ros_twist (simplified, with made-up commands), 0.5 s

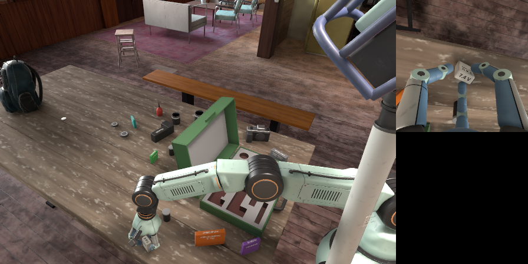R 231 683 51, -4 10 -99, 92 40 0, 39, tips 0 -27 147, 24 14 147, -24 14 146. Base. Camera -299 671 921, 76 -25 -60, -30 -95 1

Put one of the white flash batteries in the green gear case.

twist: {linear: {x: 0.000, y: 0.001, z: -0.002}, angular: {x: 0.00, y: 0.00, z: 0.00}}
gripper: {position: 0.027}
thumb: {thumb_x: 0.000, thumb_y: 0.015, thumb_z: 0.000}
index: {index_x: -0.010, index_y: -0.007, index_z: 0.000}
middle: {middle_x: 0.010, middle_y: -0.007, middle_z: 0.000}
cmd_vel: {linear: {x: 0.000, y: 0.000}, angular: {z: 0.000}}
